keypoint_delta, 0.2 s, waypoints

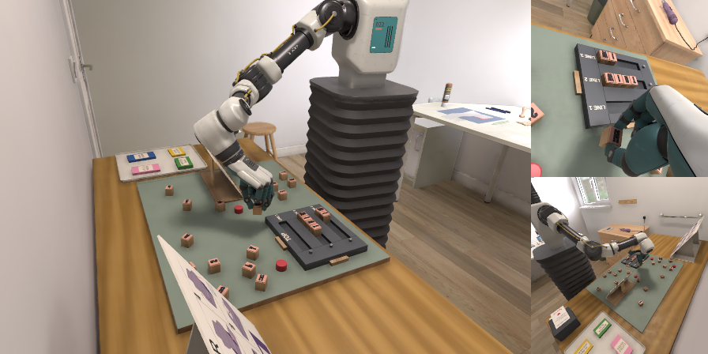R -14 451 762, 0 100 0, 98 0 -22, 8, tips 16 31 124, 16 65 125, 7 44 68, -10 41 60, -21 40 54. Base. Camera 534, 1 44 90, 100 -2 0

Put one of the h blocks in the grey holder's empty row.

R506495499509500502491500498t501512496i502489497m500500497r500501498l501500500 B500500500
